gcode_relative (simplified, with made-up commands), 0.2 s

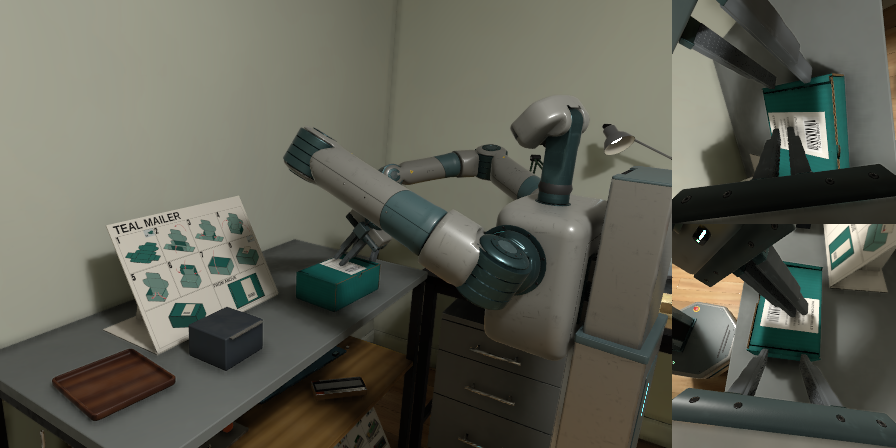R 603 -118 867, -1 46 -89, 100 3 0, 59. L 610 -20 879, 62 2 -79, -79 -2 -62, 14. Camera -251 1096 1369, 60 -75 -27, -77 -63 5

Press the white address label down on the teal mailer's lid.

T1 G91 G1 X0.0 Y-0.1 Z0.0
T2 G91 G1 X0.6 Y-0.8 Z1.1 A0.0 B0.0 C0.0 S14.0
